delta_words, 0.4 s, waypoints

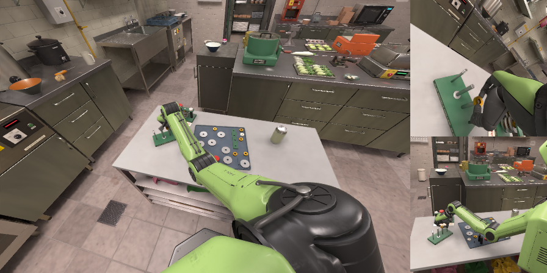R -210 560 560, 14 97 19, -79 0 61, 8, tips 18 30 106, 18 63 108, 6 45 63, -10 43 56. Head -28 49. Camera 633, 0 75 66, 100 0 0

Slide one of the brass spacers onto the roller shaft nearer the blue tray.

R down 10 tipaway 0 close 8t500508496i502490495m500500500r500500500
